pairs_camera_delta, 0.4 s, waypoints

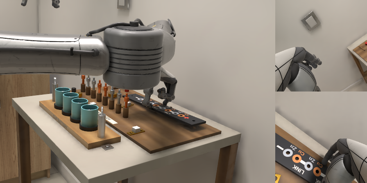R 64 44 995, -7 96 28, 81 -11 58, 30, tips 14 18 125, 17 81 124, 7 47 77, -11 44 68. L -367 -334 1184, -7 96 28, -81 11 -58, 104, tips 9 10 133, 25 -112 135, 6 -113 135, -11 -113 131. Base. Camera 343, 7 -96 -28

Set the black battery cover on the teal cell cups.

R: position x=+0 y=-4 z=-2 grip=-15 thumb thumb_x=+0 thumb_y=+6 thumb_z=-2 index index_x=+1 index_y=-7 index_z=-2 middle middle_x=+0 middle_y=+0 middle_z=+0 ring ring_x=+0 ring_y=+0 ring_z=+0 | L: position x=+0 y=+0 z=+0 rotation rx=+0.1 ry=+0.0 rz=+0.0 | base forward=+0 left=+1 turn_left=+0.0
